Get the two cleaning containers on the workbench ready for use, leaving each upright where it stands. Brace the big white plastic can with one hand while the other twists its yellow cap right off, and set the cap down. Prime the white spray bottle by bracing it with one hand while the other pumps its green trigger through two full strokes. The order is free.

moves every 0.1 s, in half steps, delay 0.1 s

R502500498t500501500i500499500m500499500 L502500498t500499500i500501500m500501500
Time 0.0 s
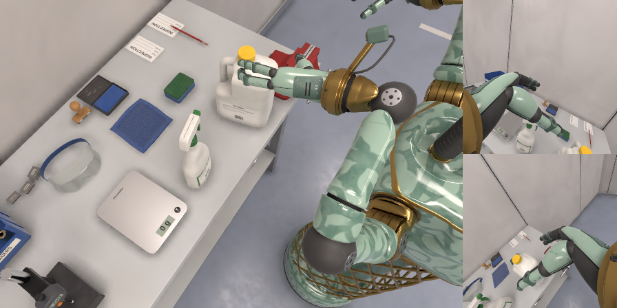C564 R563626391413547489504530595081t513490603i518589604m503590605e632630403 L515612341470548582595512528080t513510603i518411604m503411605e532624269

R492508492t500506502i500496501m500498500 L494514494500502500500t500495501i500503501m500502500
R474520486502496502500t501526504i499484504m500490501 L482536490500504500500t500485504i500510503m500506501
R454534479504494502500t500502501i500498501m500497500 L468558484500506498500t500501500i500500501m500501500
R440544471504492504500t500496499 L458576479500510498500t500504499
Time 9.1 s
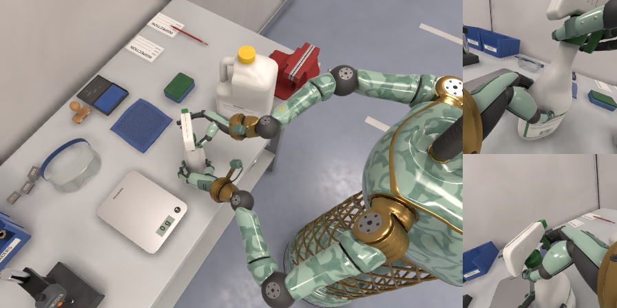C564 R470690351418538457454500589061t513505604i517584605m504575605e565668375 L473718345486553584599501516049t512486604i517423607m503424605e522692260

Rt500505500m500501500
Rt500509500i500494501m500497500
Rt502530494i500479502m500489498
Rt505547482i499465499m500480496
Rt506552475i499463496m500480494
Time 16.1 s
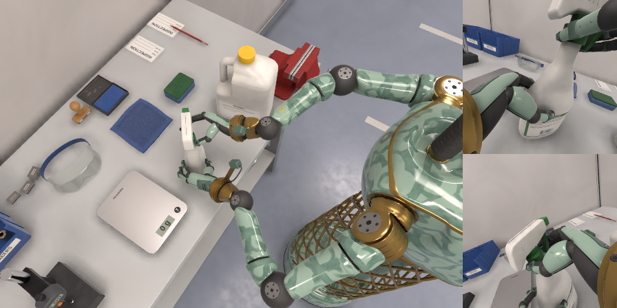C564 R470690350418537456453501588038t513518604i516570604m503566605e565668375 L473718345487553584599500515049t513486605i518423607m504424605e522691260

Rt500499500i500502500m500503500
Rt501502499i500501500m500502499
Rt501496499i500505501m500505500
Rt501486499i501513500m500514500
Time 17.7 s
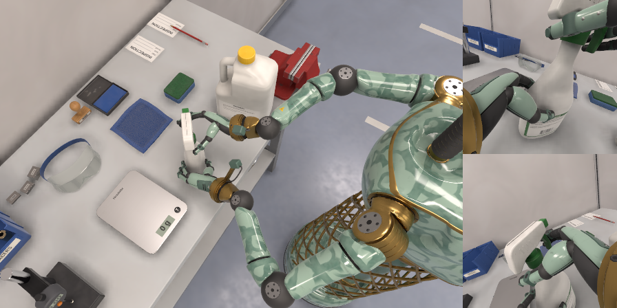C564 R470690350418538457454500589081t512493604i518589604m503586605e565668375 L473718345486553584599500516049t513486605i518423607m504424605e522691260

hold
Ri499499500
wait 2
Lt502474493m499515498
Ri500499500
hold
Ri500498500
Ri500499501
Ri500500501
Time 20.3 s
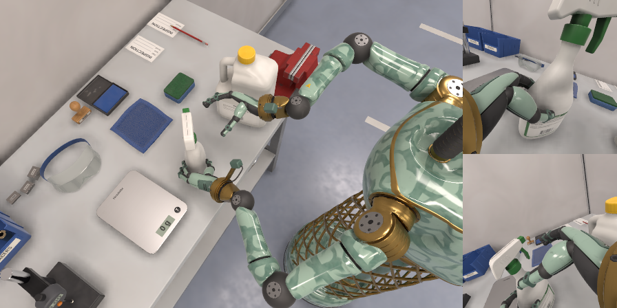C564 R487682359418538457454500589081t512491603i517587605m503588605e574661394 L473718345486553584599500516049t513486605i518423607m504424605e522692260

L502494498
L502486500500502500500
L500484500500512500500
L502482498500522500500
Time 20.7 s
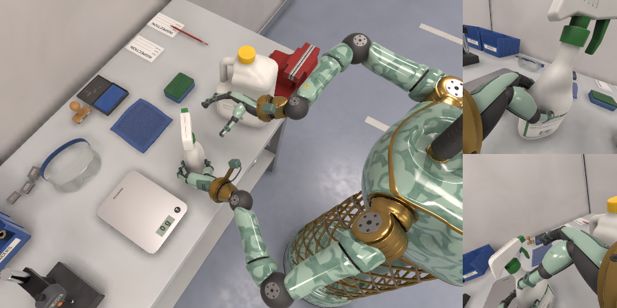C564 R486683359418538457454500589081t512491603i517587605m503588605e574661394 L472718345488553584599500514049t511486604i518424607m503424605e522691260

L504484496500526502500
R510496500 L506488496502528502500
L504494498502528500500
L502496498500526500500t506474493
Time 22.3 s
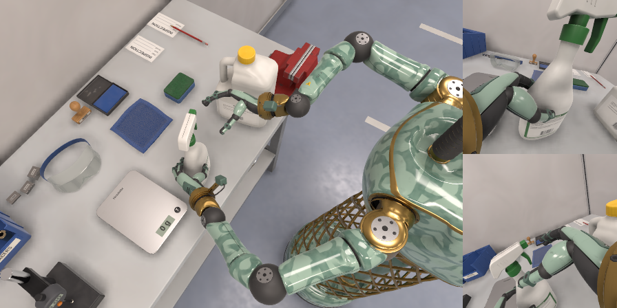C564 R487679360418538458454500589078t513495604i517584605m503586605e574660394 L471718344519553583597500477050t514486605i519423607m503424605e516673262

R508422508m500495500 Lt499502500i500498500m500498500
R504416502t500505500i500498500m500499500 Lt499502500i500497500m500496500
R502416496t501516501i500491501m500496500 L506502502500502500500t500503500m500495500
R502416494t500499500i501500500m500499500 Lt499519499i499495499m500488500
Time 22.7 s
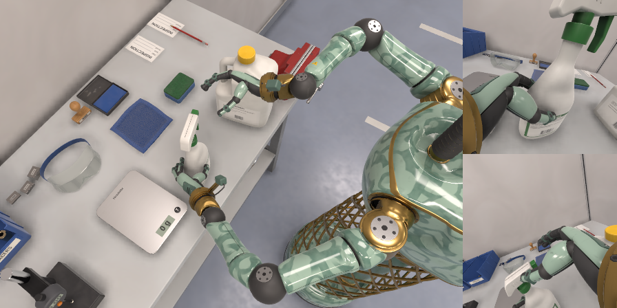C564 R487662361418538457454500589067t513501605i517579606m504581605e576651394 L471719344520553583597500477056t514490605i519420607m503421605e516673262

R504420496m500499500 L508496498t499525497i499491498
R504434496i500504499e498482482 L506486484t499517498m500494499
R504452496e494490482 L502476466t500505499m500500499
R504476498 L495464446m500501500
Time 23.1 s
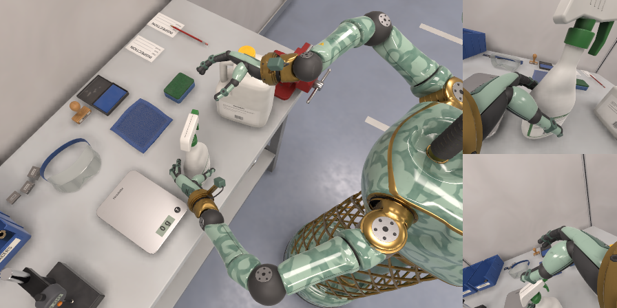C564 R487647360418538457454500589067t512500605i518579605m504580605e577642390 L471717341520553582597500476080t512511603i518413605m503411605e516671261

L487460432i500499500
L475472426i500499500
L465486426
L467498440t500499500i500501500
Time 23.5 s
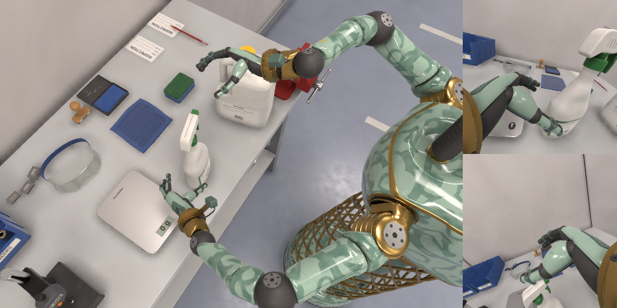C564 R487645359418538457454500589068t512499605i518579605m504580605e577641389 L466710326520552583597500476080t513510603i518411604m503412605e518661257

L475504460i500502501
L488502480
hold
hold
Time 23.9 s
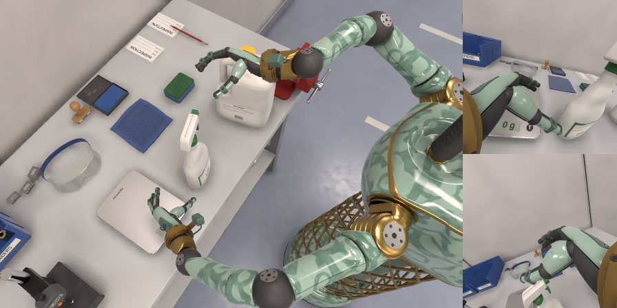C564 R486645359418538457454500589068t512499605i518579605m504580605e577641389 L460711318520553582597500476080t513509604i518412605m503412605e517660258

hold
hold
hold
R506500500 L506498500
R508500500 L508498500
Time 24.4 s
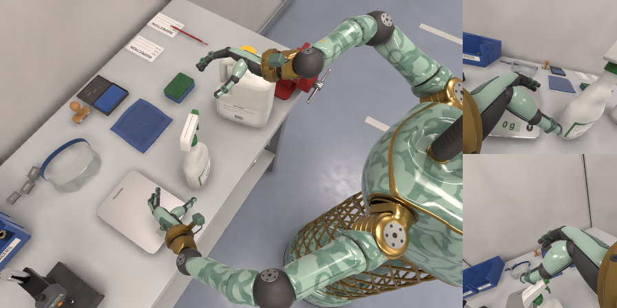C564 R487645359418538457454500589068t512499605i518579605m504580605e578641389 L460711318520553582597500476080t513509604i518413605m503412605e517660258

R508500502
hold
hold
hold
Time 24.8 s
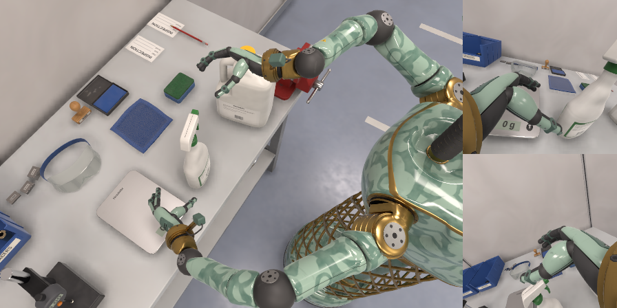C564 R487645359418538457454500589068t512499605i518579605m504580605e578641390 L461711318520553582597500476080t513509604i518413605m503412605e518660258

hold
R506502494500496498500
R506506486498490496500
R508512476498486494500
R512514466498480492500e498498494
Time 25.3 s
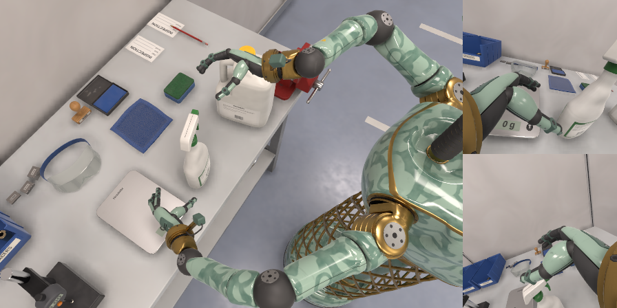C564 R487645358420539454451501587068t512499605i518579605m504580605e578641390 L461711318520553582597500476080t513509604i518413605m503412605e518660258

R515516454496472490500e500494494
R519514446494468490500e498496494
R525512438490464490500e498498494
R531508434486460490500e498498496
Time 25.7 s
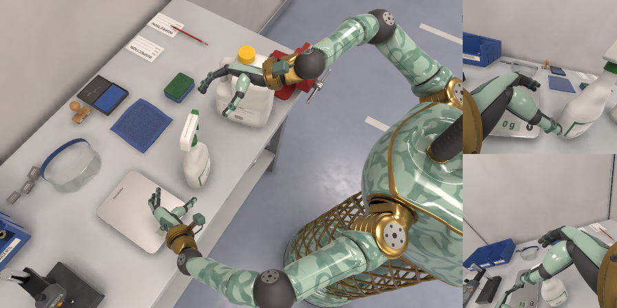C564 R490649347433542439435508576068t512499605i518579605m504580605e578640389 L461711318520553582597500476080t513509604i518413605m503412605e518660258

R535498429484456494500e500496496
R539488427480454500500e500494494
R541476429474456504500e500496496
R543460435468462508500e500496496
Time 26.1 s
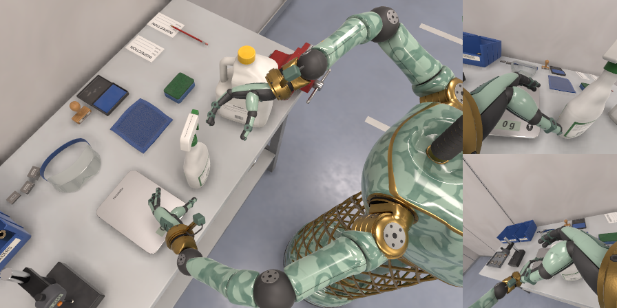C564 R497649331458536416415518550068t512499605i518579605m504580605e580638389 L461711318520553582597500476080t513509604i518413605m503412605e518660258

R541448445464468513500e500496496
R533436462460474517500e500498496
R524424478454484523500e498498496
R514420498452498525500e498498496
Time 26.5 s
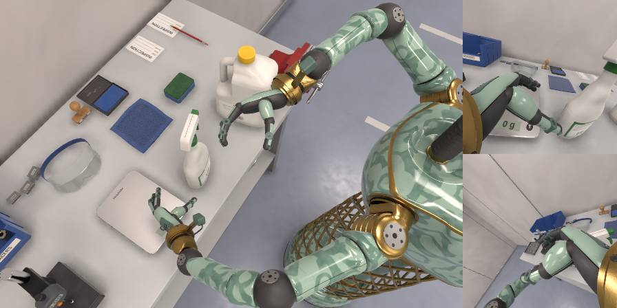C564 R504636319479509403404519522068t512499605i518579605m504580605e581635388 L461711318520553582597500476080t513509603i518413605m503412605e518660258

R500422518452512523500e498500496
R489430538454524521500e496500494
R475444558460538517500e496496490
R467460576466550512500e496494488
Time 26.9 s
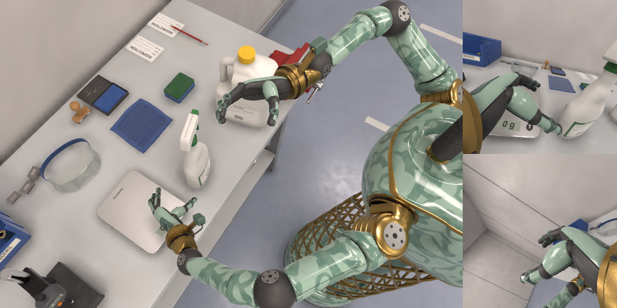C564 R503618322474472408403510524068t512499605i518579605m504580605e583633388 L461711318520553582597500476080t513509603i518413605m503412605e517660258

R465482591472562504500e496494486
R467504602478570494500e496494484
R474526608486574484500e496492482
R484546612494576474500e496492482
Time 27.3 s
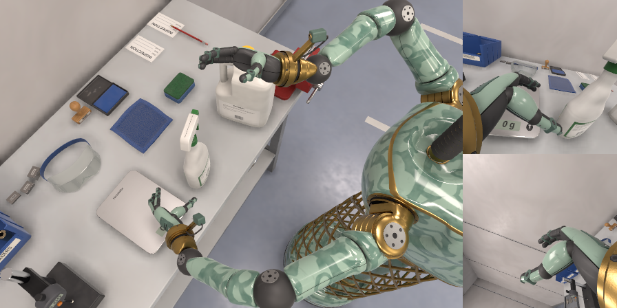C564 R494613342440453435422515561068t512499605i518579605m504580605e583631386 L461711318520553582597500476080t513509604i518413605m503412605e517660258

R500562610497574464500e496492482
R515572604501572456500e498492482
R531578596505568450500e496494482
R545580585507562444500
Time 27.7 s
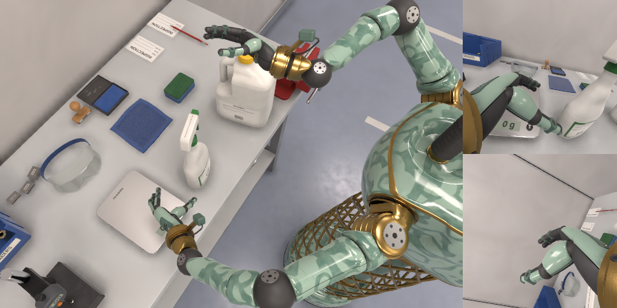C564 R492627368406473480472529592068t512499605i518579605m504580605e584628383 L461711318520553582597500476080t513509604i518413605m503412605e517660258

R557578573505556442500
R565572559503548442500
R571564547503542442500
R571556537501536444500
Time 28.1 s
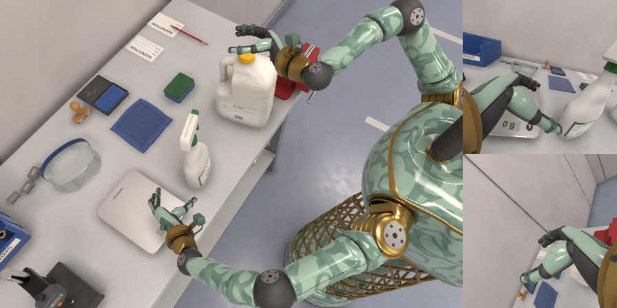C564 R503645386403515521525525594068t512499605i518579605m504580605e585626381 L461711318520553582597500476080t513509604i518413605m503412605e517660258

R566546527499530450500e494498486
R562536517499524456500e496498484
R554528511499520464500e494500488
R544522507498516470500
